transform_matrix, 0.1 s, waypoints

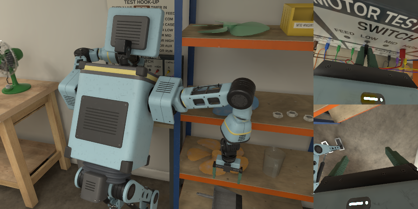R 103 -545 713, 0 -1 -100, 0 -100 1, 110. L 600 152 1064, 67 7 -74, 9 -100 0, 11. Base. Camera -914 -599 1611, 83 35 -44, 37 -93 -3
right matrix: 1.000 0.005 -0.003 0.103 0.005 -1.000 -0.011 -0.545 -0.003 0.011 -1.000 0.713; gripper: 0.110
left matrix: 0.737 0.094 0.669 0.600 0.067 -0.996 0.067 0.152 0.672 -0.005 -0.740 1.064; gripper: 0.011
base: 0.000 0.000 0.000

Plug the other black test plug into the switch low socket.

right matrix: 1.000 0.002 -0.003 0.104 0.002 -1.000 -0.009 -0.545 -0.003 0.009 -1.000 0.713
left matrix: 0.732 0.092 0.675 0.604 0.065 -0.996 0.065 0.151 0.678 -0.003 -0.735 1.066; gripper: 0.000
base: 0.000 0.000 0.001
